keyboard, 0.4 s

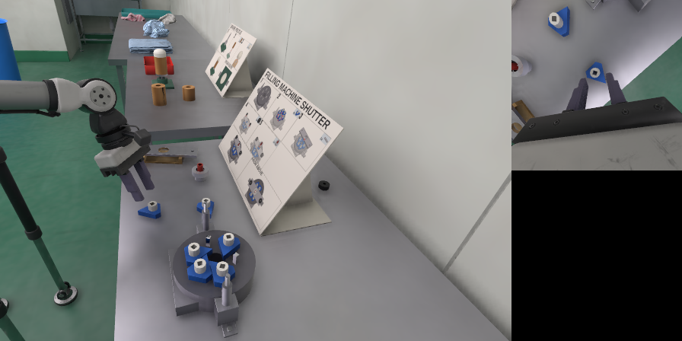R -224 434 532, 33 94 -9, -24 -1 -97, 34. Base. Camera 503, 5 56 83, 100 -8 0

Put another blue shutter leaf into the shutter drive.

> d11 f29 q1
